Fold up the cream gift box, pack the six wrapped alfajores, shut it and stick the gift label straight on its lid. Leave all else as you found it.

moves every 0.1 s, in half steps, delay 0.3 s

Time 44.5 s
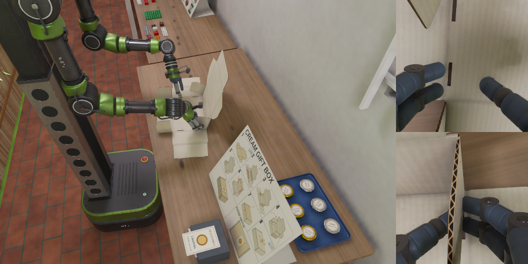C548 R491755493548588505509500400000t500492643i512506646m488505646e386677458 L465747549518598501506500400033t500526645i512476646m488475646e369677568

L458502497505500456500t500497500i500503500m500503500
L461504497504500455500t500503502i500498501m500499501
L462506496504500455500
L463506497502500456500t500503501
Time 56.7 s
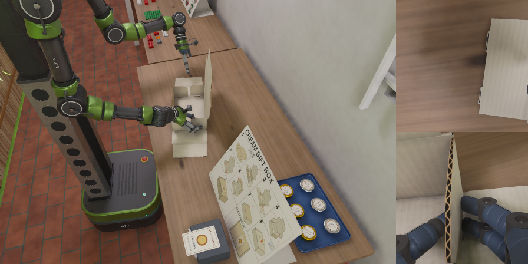C548 R489756493573569503503501400000t500490644i512506647m488504645e376676456 L475742603517598506502506400126t500575645i512426647m488426646e390675577

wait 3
L505518530512500495500
L508538559522502492500
L509554569529502494500
L504556557529500497500
L500550534523500499500
L497542515
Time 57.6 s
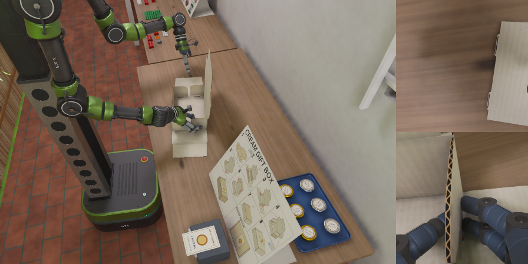C548 R489756493573569503503502400000t500490644i512506647m488504645e376676456 L477746609520597513502513401126t500575645i512426647m488426646e391675578

L500526500507500499500
L499514493
L500508487t500500501
L498508486
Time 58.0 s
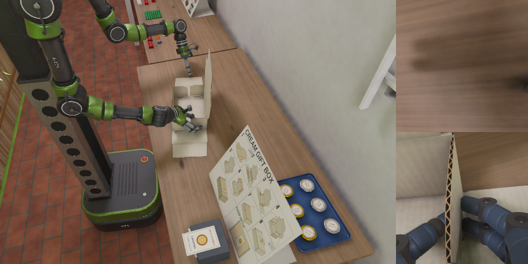C548 R489756493573569503503501400000t500490644i512506647m488504645e376676456 L477754615520595524502524403126t500575645i512426647m488426646e392674578

L500506487
L498504491
L498496494498500501500t500503498
L498488494492500499500t500504498
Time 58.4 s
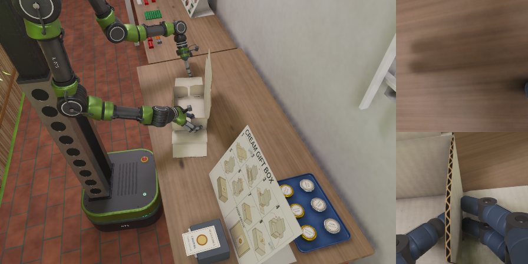C548 R489756493573569503503501400000t500490644i512506647m488504645e376676456 L477754614521595524502525403126t500573646i512426647m488426646e392674578

L499478496483500499500t500505498
L499470493476500500500t500507497
L500466487473500499500t500508497
L499466480472500501500t500509496
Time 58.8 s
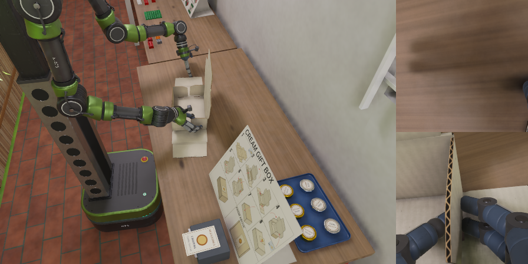C548 R489756493573569503503501400000t500490644i512506647m488504645e376676456 L477754613521595523502523403126t500571647i512426647m488426646e392674578

L500474466476500500500t500511495
L501486455482500500500t500512494
L500494442492500499500t500514494
L499496435500500500500t500514494
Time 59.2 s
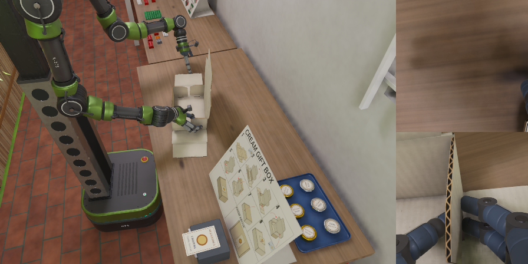C548 R489756493573569503503501400000t500490644i512506647m488505645e376676456 L477749612521597509503509400126t500569648i512426647m488426646e393674580

L501494452
hold
Lt500501500
R492516499 Lt500498501
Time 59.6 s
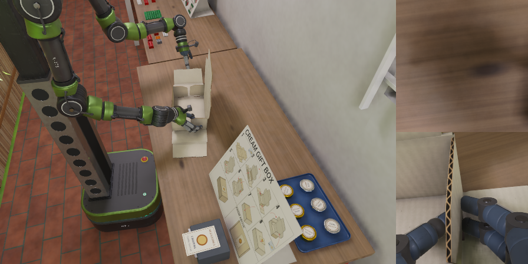C548 R489756493573569503503501400000t500490644i512506647m488505645e376676456 L477747604521598502503502400126t500580643i512426647m488426646e392674579

L499500498t500497502
Lt500496502
L500498494503500500500t500491502i500504500m500505500
L503496479505500496500t500491501i500505500
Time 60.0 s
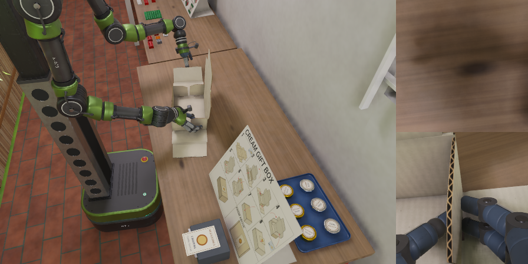C548 R489756493573569503503502400000t500490644i512506647m488504645e376676456 L477746601521598503502503400126t500582642i512426647m488426646e390675577

L504494462506500492500i500505500m500505500
L502486451505500490500t500495500i500504500m500505500
L503478448502500490500t500495500i500504500m500505500
L504472449499502490500t500495500i500504500m500505500
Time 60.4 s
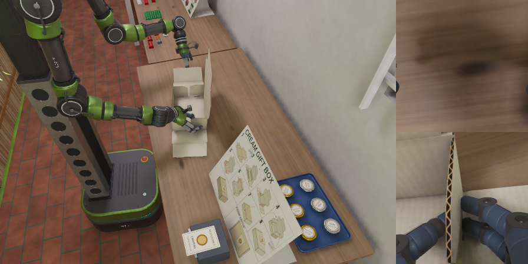C548 R489756493573569503503502400000t500490644i512506647m488504645e376676456 L478746600522598504502504400125t500572646i512430647m488430647e390675577

L505468451495502491500t500496500i500504500m500504500
L504468449495500491500t500496500i500504500m500504500
L506468448497500490500t500496500i500504500m500504500
L504470444495500488500t500496500i500504500m500504500
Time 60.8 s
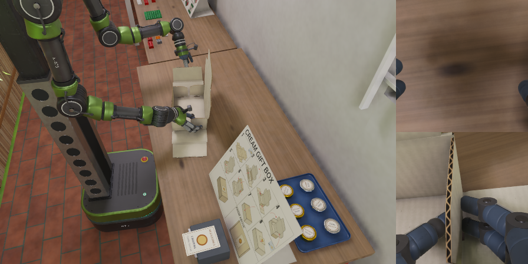C548 R489756493573569503503502400000t500490644i512506647m488504645e376676456 L478742591528596505502505400110t500565646i512436647m488437647e383676572

L504474444494500487500t500496500i500504500m500505500
L503478442492500488500t500496500i500504500m500505500
L505482441495500488500t500496500i500504500m500505500
L506486439495500488500t500496500i500504500m500505500
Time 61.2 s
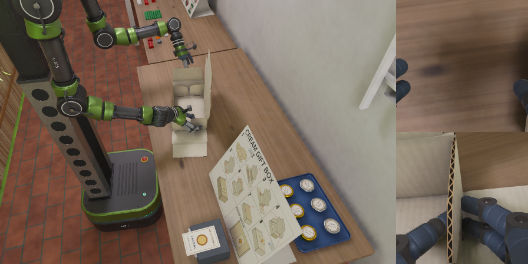C548 R489756493573569503503502400000t500490644i512506647m488504645e376676456 L479737583533594503502502400102t500560646i512440647m488441647e380677570

L505492438495500488500t500497500i500504500m500505500
L505500438491500489500t500497500i500504500m500505500
L505506438489500491500t500497500i500504500m500505500
L505512441489500491500t500497499i500504500m500505500
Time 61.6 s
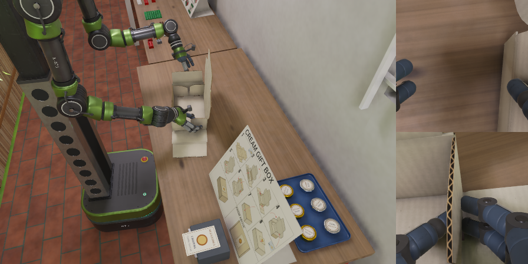C548 R489756493573569503503502400000t500490644i512506647m488504645e376676456 L480734573539592500503499400090t500554646i512445647m488447647e375677568

L506518442492500491500t500496499i500504500m500505500
L506526445494500492500t500495500i500505500m500505500
L505530451494500492500t500495500i500505500m500505500
L504534462494500492500t500495501i500505500m500505500
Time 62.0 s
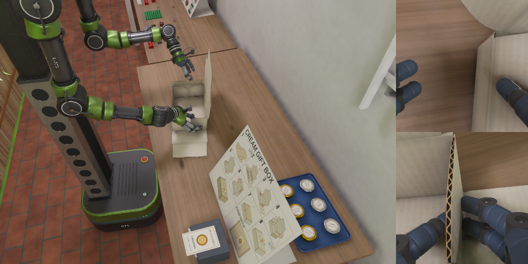C548 R489756493573569503503501400000t500490644i512506647m488505645e376676456 L481734561545589495503493400072t500541645i512450647m488454647e371677568

L504536471495500494500t500495500i500505500m500505500
L502536477498500494500t500496500i500505500m500505500
L502536480500500494500t500495500i500505500m500505500
L500534484500500494500i500505500m500505500
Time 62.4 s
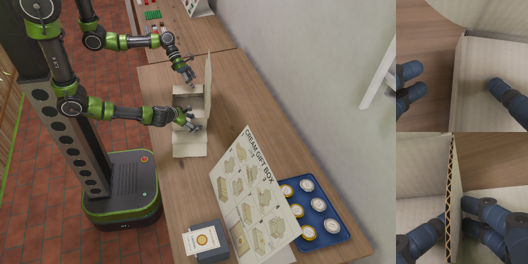C548 R489756493573569503503502400000t500490644i512506647m488504645e376676456 L482738554549587492503489401059t500533645i512455647m488459647e370677568

L498532486500500494500t500496501i500505500m500505500
L498530491503500495500t500501501i500505500m500505500
L497526497509498495500i500505500m500505500
L498526504512498495500i500505500m500501500
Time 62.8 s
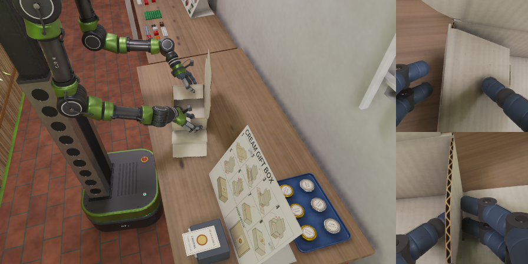C548 R489756493573569503503502400000t500490644i512506647m488504645e376676456 L482744550552585491502488401047t500528645i512461647m488465647e370677568

L498528504513500500500t500501500i500505500
L500530506514500501500i500505500m500499500
L500530506517500501500i500505500
L500526506516500500500i500505500
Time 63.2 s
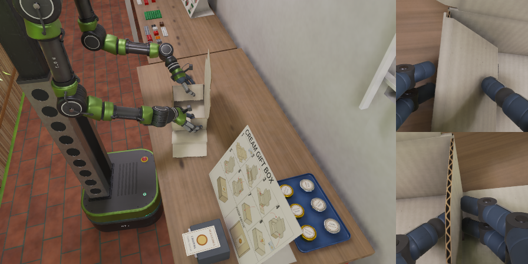C548 R489756493573569503503502400000t500490644i512506647m488504645e376676456 L482748549555583494503491400043t500528646i512467647m488468647e369677568

L500520506514500501500i500506500
L501516507511500501500i500506500
L499512508511500501500i500506500
L499510508i500506500
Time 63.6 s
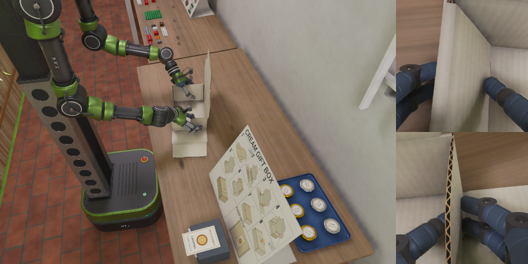C548 R489756493573569503503502400000t500490644i512506647m488504645e376676456 L482753550555584501502500400042t500530646i512472647m488468647e370677568

L499508508i500506500
Li500506500
L500504506t500493498i500504498m500505499
Lt500483495i500510496m500513498
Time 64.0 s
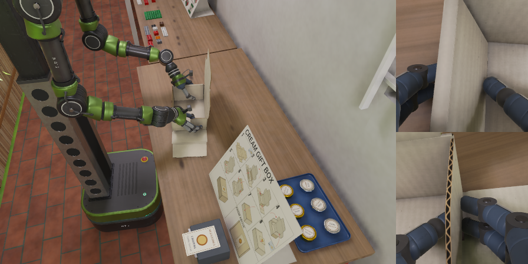C548 R489756493573569503503502400000t500490644i512506647m488504645e376676456 L482755552555584506502506400039t500530646i512479647m488468647e371677568

Lt500474490i500516493m500519495
Lt500477490i500517492m500517495
Lt500478491i500521492m500514496
Lt500483494i500523491m500510497
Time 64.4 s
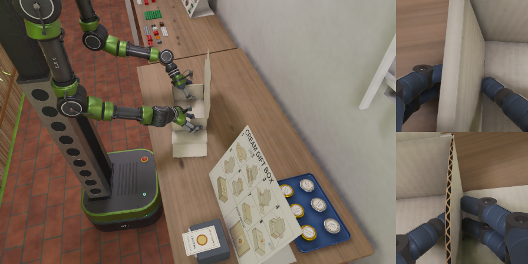C548 R489756493573569503503502400000t500490644i512506647m488504645e376676456 L482756553555584507502507400029t500525645i512484646m488473646e371677568

Lt500487496i500523491m500509497
Li500523491m500510497
L500498497492502499500t500489497i500524490
L499498498479502500500t500489496i500525489m500511496
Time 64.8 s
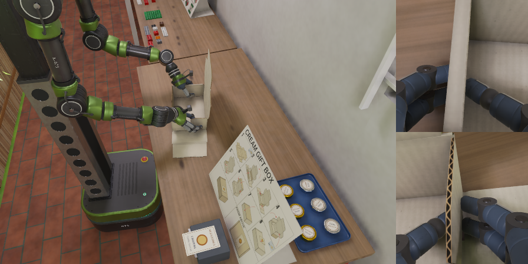C548 R489756493573569503503502400000t500490644i512506647m488505645e376676456 L482756553555584507503507400004t500509639i512488645m488487642e371677568

L498496501467502499500m500511495
L500496503462500498500t500488495m500512495
L500496503462500498500
L501496504465500499500
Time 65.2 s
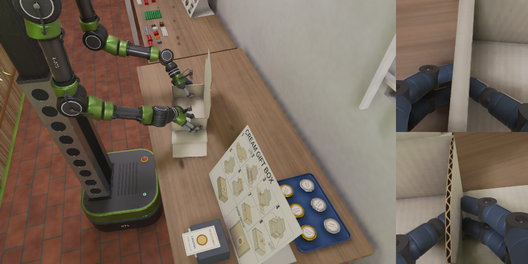C548 R489756493573569503503501400000t500490644i512506647m488505645e376676456 L482756553555584503503502400003t500509642i512489646m488488643e371677568

L501496502475502498500
L501496502t500486493i500521490
L502496499494500500500
L502498499
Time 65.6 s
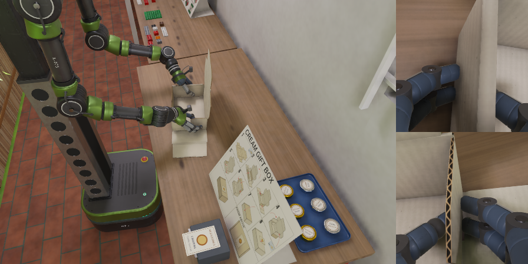C548 R489756493573569503503501400000t500490644i512506647m488504645e376676456 L482756554555582483503478402004t500512643i512492645m488489643e374677568

L502500499508500501500
L500502497521500500500
L500502494533500501500
L500502494538500502500t500488495i500516492m500508496
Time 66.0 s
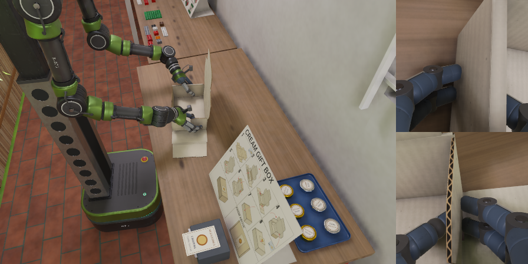C548 R489756493573569503503502400000t500490644i512506647m488504645e376676456 L482756554555581480503475403004t500512643i512492645m488489643e375677568

L500502494538500502500t500490496i500516492m500506496
L500502494537500503500t500488495i500518491m500508496
L502502496527500501500t500485493i500521489m500510495
hold
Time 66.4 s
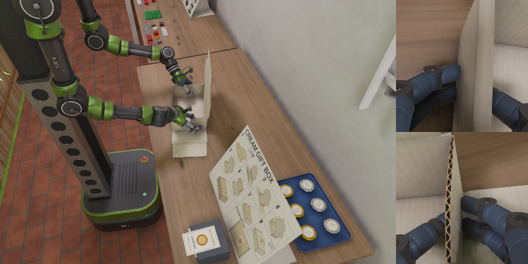C548 R489756493573569503503502400000t500490644i512506647m488504645e376676456 L482756554555583494503491400004t500512643i512492646m488490643e372677568

Lt500484494i500524488m500512495
hold
hold
R492512499 L500502500495502491500
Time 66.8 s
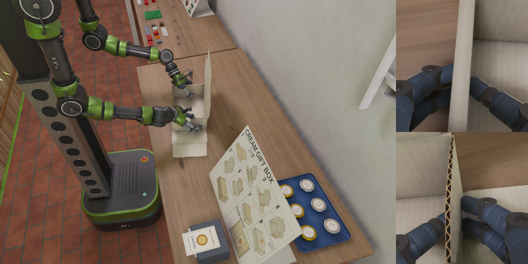C548 R489756493573569503503502400000t500490644i512506647m488504645e376676456 L482756554555583508503508400003t500511642i512491646m488490642e371677568

R492508499t500510496i500490495m500492497 L500502500492502481500t500489496i500518492m500509496
R492504499t500509497i500491496m500493498 L497504500493502477500t500493498i500516493m500506497
R493502498i500492496 L497506500499502477500t500495499i500514494m500505498
R494502500t500508497m500494498 L497506500504502480500t500497499i500513494m500503498
L497508500509500482500i500514494m500502499
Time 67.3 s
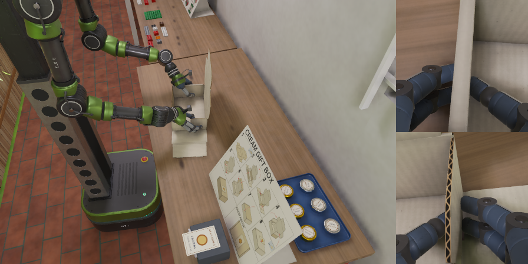C548 R489756493572569503503502400000t500490644i512506647m488505645e375676456 L482756554558581506503506400003t500511643i512490647m488491643e369677568

L496510498510500484500t500497499i500514493m500501499
L496512498510502484500i500513494
Ri500492497 L496516498507502484500i500512494m500500501
L496516498506502482500t500493498i500508497m500496503
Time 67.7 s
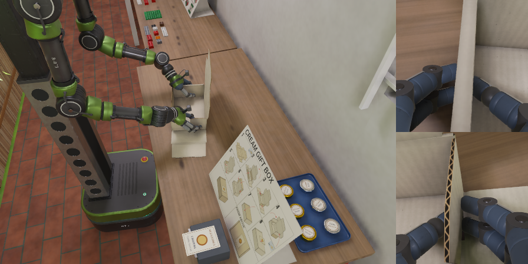C548 R488756493572569503503502400000t500490645i512506647m488505646e375676456 L482756554567574506503506400005t500513644i512491647m488491642e367677568

Rt500507497i500493497 L495516497m500497502
hold
hold
hold
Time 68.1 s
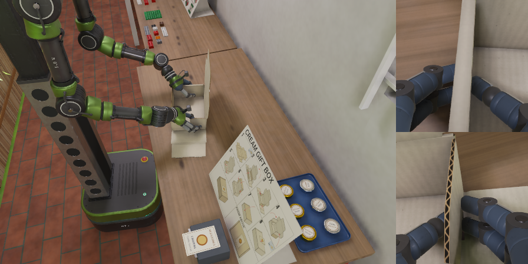C548 R488756493572569503503502400000t500490645i512506647m488505646e375676456 L482756554569572509503510401006t500514645i512492647m488489643e366676568

Rt500504498i500496498m500497499 Lt500496498i500504498
R498502501t500501500i500499500m500499500 Lt500499500i500501500
Rt500499500i500502500m500502500 Lt500501500i500499500m500498500
Rt500497500i500503500m500503500 Lt500503500i500497500m500497500
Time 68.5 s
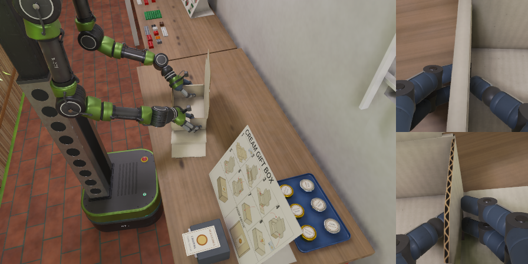C548 R488756493572569504503502400000t500490645i512506647m488505646e375676456 L483756554570571510501513401007t500514645i512491647m488488644e366677568

Rt500496500i500504500m500504500 Lt500504500i500496500m500496501
Rt500492500i500511500m500511501 L492518497t500508500i500488500m500491501
Rt500484500i500518499m500523500 Lt500516501i500480500m500482502
Rt500478500i500521499m500526500 Lt500522501i500476500m500475502
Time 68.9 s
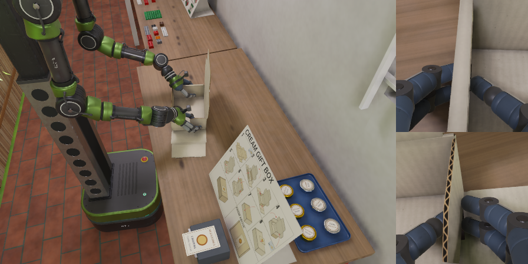C548 R488756493572569504503502400003t500487645i512509647m488506646e375676456 L483756554570571510502512401012t500517645i512489647m488486644e366677568

Rt500474500i500525499m500534499 Lt500526500i500472499m500471501
R500502500t500473500i500527500m500543497 Lt500527499i500472499m500471500
Rt500473500i500528500m500544494 Lt500526499i500473499m500473499
Rt500475500i500527500m500547490 Lt500523500i500472499m500476499
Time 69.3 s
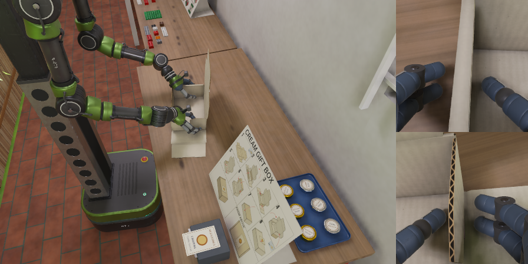C548 R488756493572569504503502400035t500471645i512524647m488523645e375676456 L483756554570571510502512401044t500532646i512471647m488469647e366677568

Rt500479500i500524500m500527496 Li500482500
Rm500503504 Lt500509500i500490500m500492500
Ri500508499m500490507 Lt500505499i500497500
Rm500489506 Lt500503500
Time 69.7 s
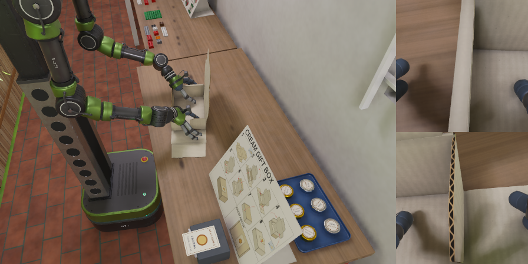C548 R488756493572569504503502400111t500438646i512558647m488574641e375676456 L483756554570571510502512401112t500565646i512436647m488434647e366677568

Lt500501500
R501500502m500497502 L493516495
R497486503500498506500 L490510495498500494500
R491464505497498521500 L488500495495500507500
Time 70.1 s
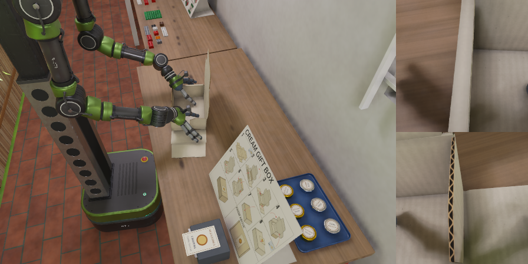C548 R488756493572569504503502400126t500425646i512574647m488577645e375676456 L483756554570571510502511401126t500575645i512426647m488426647e366677568

R484446503496498535500 L486488493494500518500
R477436498495500544500 L485476495492498525500
R472434492496502545500 L485474495495496531500
R468436490496502545500 L484482493496496535500
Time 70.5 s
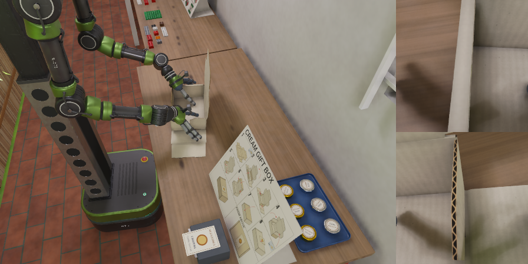C548 R487753493567574504504502400126t500425646i512574647m488574647e374676455 L481756554566575509502510401126t500575646i512426647m488426647e366677568

R469436485496502545500 L484490490498496538500
R471438478495500546500 L482496489498496538500
R480446452495500541500 L482498489500496540500
R491460416495500528500 L482498489497496539500
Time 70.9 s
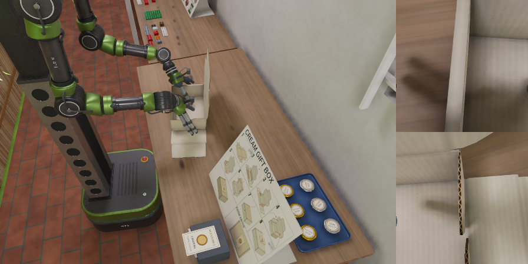C548 R481742492545589502504501400126t500425646i512574647m488574647e375676456 L478753553550586507502507400126t500575646i512426647m488426647e369677568

R500478387495500515500 L484498490499498533500
R506494371494500508500 L489498493498498520500
R509510369495500507500
R510524370495500507500 L497500500500500503500
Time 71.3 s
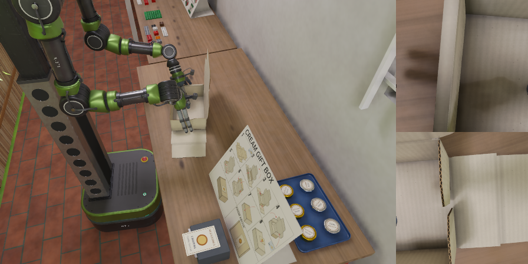C548 R478734485526597500503499400126t500425646i512574647m488574647e378677457 L476753551531595507503507400126t500575646i512426647m488426647e374677568

R507536373495500507500
R509544374492500506500
R505540398494500505500
R502524438
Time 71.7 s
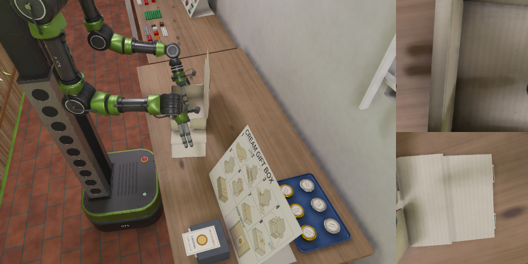C548 R479736460520598498503497400126t500425646i512574647m488574647e384677459 L474753550523597507503507400126t500575646i512426647m488426647e377677568

R499510474
hold
hold
hold
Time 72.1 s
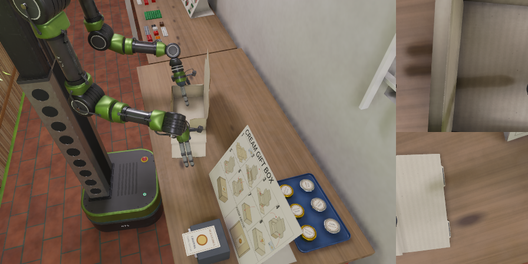C548 R479742444517598495503495400126t500425646i512574647m488574647e389677457 L474753550522597507503507400126t500575646i512426647m488426647e377677568

hold
hold
R498500501
hold
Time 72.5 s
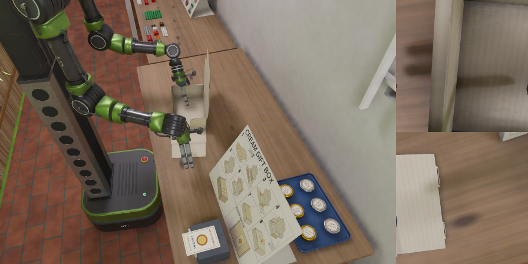C548 R480742444518598495503494400126t500425646i512574647m488574647e389677457 L474753550522597507503507400126t500575646i512426647m488426647e377677568

hold
R502518469490500495500 L493504495
R506536439479502491500 L492510488500502500500
R504550428472502492500 L493516485
R502554441472502495500 L497516487
R499550464477500498500 L499516490
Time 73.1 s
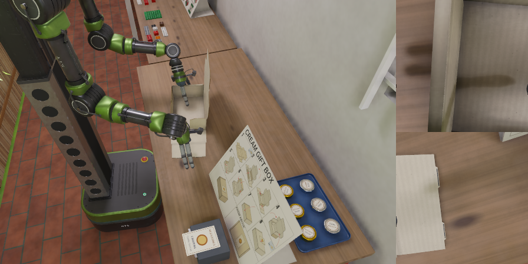C548 R480744441519598492503491400126t500425646i512574647m488574647e390677457 L474753550522597507503507400126t500575646i512426647m488426647e377677568

R498542486486500499500 L499518493
R497526500492500499500 L497516497
R498512507 L499514498
R496508511
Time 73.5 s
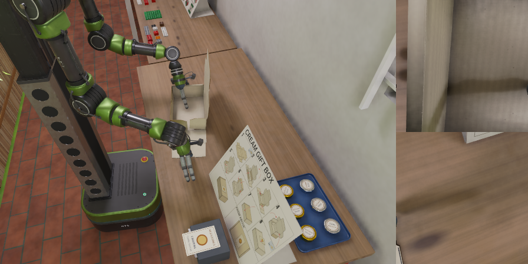C548 R481752431521595479502478403126t500425646i512574647m488574647e390677457 L473756548522597507502507400126t500575646i512426647m488426647e378677568

R498508513
R499508511t500498499 L498510501
R499504508498500501500t500497498
R497498505503500500500 Lt500501500
